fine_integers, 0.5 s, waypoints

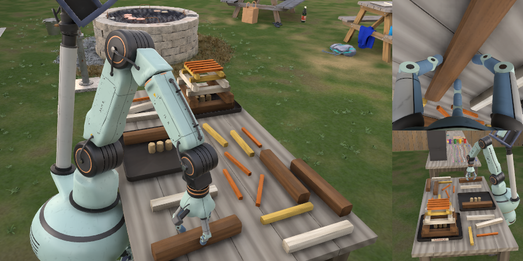R 124 -347 45, 0 0 -100, 17 99 0, 64, tips 0 -40 147, 35 20 146, -35 20 146. Base. Camera -246 -858 763, 49 70 -52, 82 -57 2
12355,-34673,4480,2668,31274,23,6423,0,-4030,14675,3462,1962,14645,-3485,2014,14648,0,0,0

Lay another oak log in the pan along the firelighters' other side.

12310,-34603,2610,2683,31266,12,93,0,-1192,13716,424,54,13309,-452,97,13312,-14,-3,0
